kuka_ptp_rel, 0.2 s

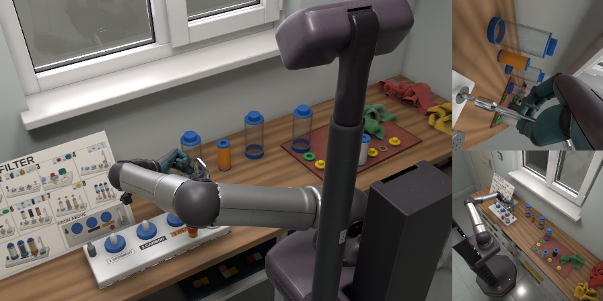R joints -74 71 -59 73 -9 80 37, 494 182 954, -38 -80 -47, 90 -43 -1, 5, tips 15 37 124, 23 57 125, 7 57 125, -10 43 56, -22 42 51. Torso joints 667. Base. Camera -507 595 1868, 70 -37 -61, -49 -87 -4

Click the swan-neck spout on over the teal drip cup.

PTP_REL {A1 0.06, A2 0.23, A3 0.13, A4 -0.11, A5 0.10, A6 -0.03, A7 0.16}
GRIP(0.0)
